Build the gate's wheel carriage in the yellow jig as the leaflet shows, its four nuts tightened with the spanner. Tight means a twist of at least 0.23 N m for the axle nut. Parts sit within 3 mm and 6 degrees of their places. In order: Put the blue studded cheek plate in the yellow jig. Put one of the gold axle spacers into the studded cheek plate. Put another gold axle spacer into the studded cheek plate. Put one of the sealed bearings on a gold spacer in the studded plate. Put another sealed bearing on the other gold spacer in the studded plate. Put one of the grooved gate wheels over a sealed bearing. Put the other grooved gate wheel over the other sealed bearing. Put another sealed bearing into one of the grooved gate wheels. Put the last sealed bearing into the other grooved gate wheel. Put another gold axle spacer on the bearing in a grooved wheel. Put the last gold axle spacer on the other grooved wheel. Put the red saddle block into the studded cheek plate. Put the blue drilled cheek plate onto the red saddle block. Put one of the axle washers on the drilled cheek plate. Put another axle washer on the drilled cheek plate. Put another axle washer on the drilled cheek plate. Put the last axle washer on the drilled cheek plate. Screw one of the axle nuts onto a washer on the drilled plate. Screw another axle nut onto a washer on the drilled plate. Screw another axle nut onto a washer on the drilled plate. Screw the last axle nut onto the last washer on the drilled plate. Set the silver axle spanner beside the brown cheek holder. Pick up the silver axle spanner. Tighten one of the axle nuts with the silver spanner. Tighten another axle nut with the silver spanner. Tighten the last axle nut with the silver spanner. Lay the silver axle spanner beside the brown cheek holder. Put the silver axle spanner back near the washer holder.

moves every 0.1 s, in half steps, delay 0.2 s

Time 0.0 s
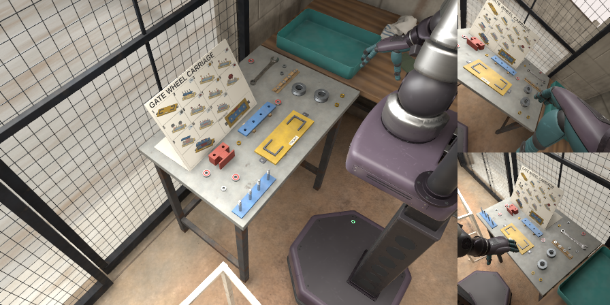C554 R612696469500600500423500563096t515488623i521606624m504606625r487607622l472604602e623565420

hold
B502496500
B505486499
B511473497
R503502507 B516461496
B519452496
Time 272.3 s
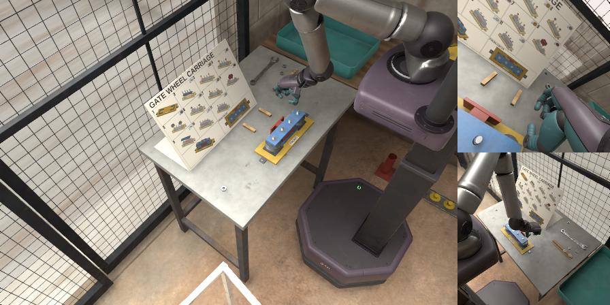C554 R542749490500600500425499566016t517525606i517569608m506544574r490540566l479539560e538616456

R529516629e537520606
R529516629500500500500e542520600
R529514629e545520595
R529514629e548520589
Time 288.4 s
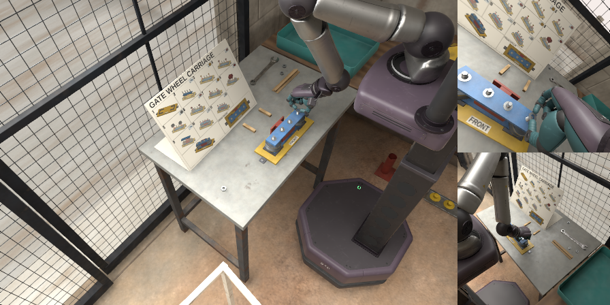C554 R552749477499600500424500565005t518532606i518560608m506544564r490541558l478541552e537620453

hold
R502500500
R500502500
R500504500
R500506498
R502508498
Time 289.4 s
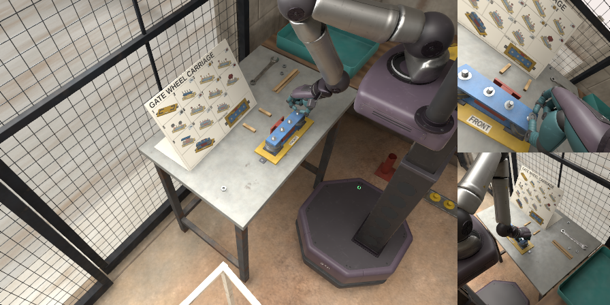C554 R552751477500600500424500565005t518532606i518561608m506544564r490541558l478541552e536622454

R502512500
R502510500
hold
Rt500501499i500497499
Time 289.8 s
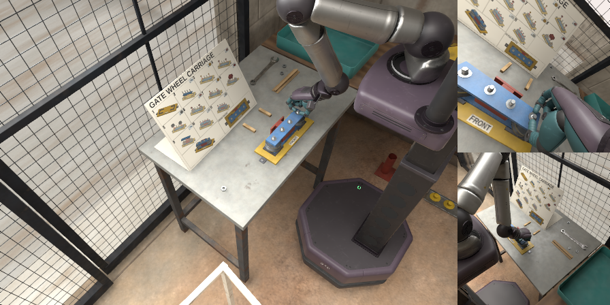C554 R552753477499600500424500565005t518532606i518560608m506544564r490541558l478541552e536624454

Rt500501500i500499500
R504498501t500498500i500502500
Rt500495500i500504500
Ri500504500
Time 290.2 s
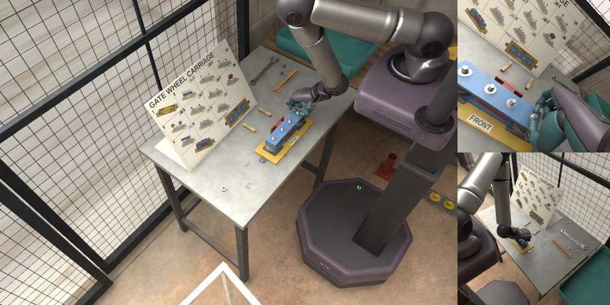C554 R552754477499600500424500565005t518532607i518561608m506544564r490541558l478541552e536625454

R502498500t500498500i500503500m500499504r500500503l500500502
Rm500500506r500500504l500500503
Ri499501500m500500506r500499503l501498505
Rm500500506r500500502l500499503
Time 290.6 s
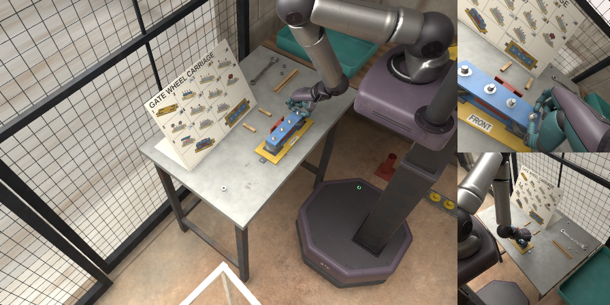C554 R552754477499600500424500565012t518528606i518565608m506544565r490541558l478541552e536625454

Rr500500502
Rr500500502l500500502
Rm500500501r500500502
Rr500500502
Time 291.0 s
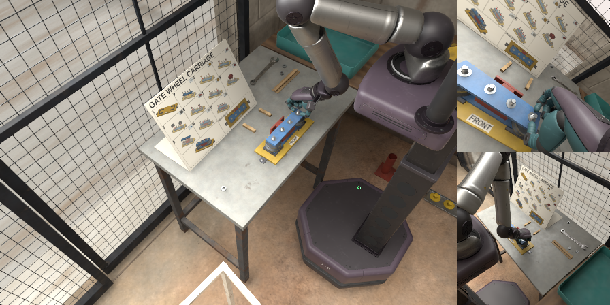C554 R552754477499600500424500565012t518528606i517566608m506543573r490541562l478540557e536625454

R500500500r500500502l501500501
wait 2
Rr500499501l500499501
R502496498t499498500i500502500
R501472496
R492446488
R466446464500496500500t500499500
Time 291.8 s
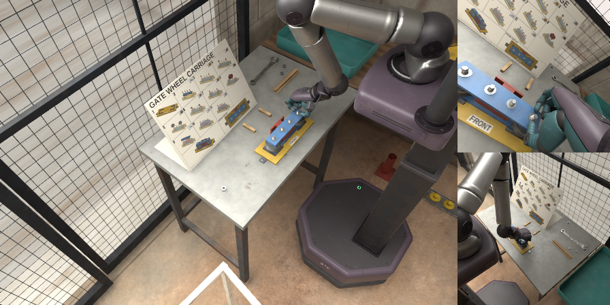C554 R552754477499600500424500565012t518528606i517566608m506543574r490540566l479539560e536625454

R438466437500492500500
R415490414500490500500e511458402
R405502405500490500500
R403508402500490500500
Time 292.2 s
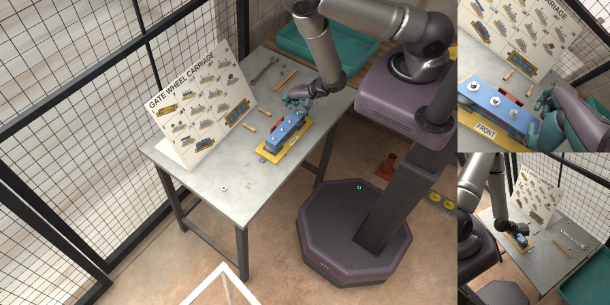C554 R547746472499600500423500564015t517526606i517568608m506543574r490540566l478539560e538614448

R403510402500490500500
R403510404500490500500
R403508404500488500500
R403508402500488500500
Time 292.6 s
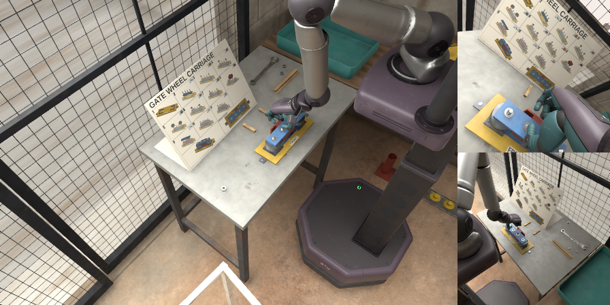C554 R530747456500600500420500559015t517526606i517568608m506543574r490540566l478539560e540610431

R403508402500490500500
R403510404500490500500
R403510404500490500500e527530403
R405510405500490500500e532542396
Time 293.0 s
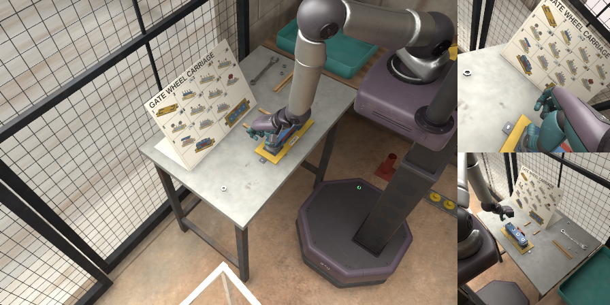C554 R513749439500600500416500554015t517526606i517568608m506543574r490540566l478539560e543611416

R407508405500490502500e542552387
R420506419500490502500e544556396
R440504437500492502500e544558408
R453502453500494502500e537554429
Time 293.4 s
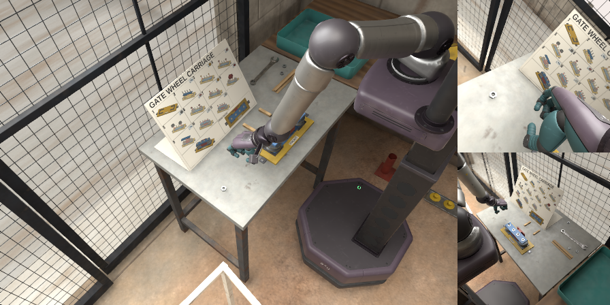C554 R496751423501600500413500549015t517526606i517568608m506543574r490540566l478539560e549617399

R460504459500494502500e516534466
R460508461e486516512
R464528463500496500500e465522537
R471544471
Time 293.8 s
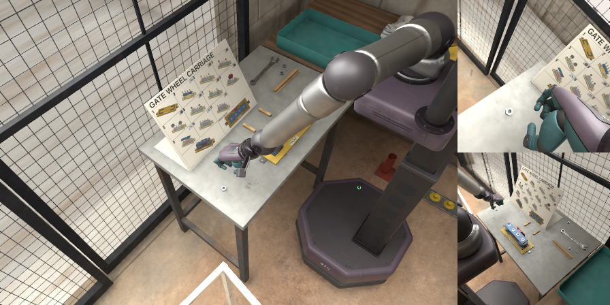C554 R486752413500600500411500545015t517526606i517568608m506543574r490540566l478539560e555625386

R483540483
hold
R500504498
hold
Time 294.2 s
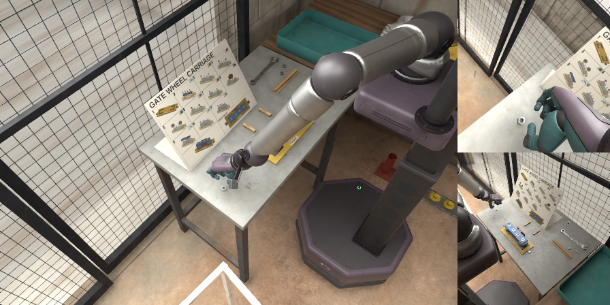C554 R480758407500600500410500543015t517526606i517568608m506543574r490540566l478539560e549630392

hold
R502502500
R502522500
R504544503
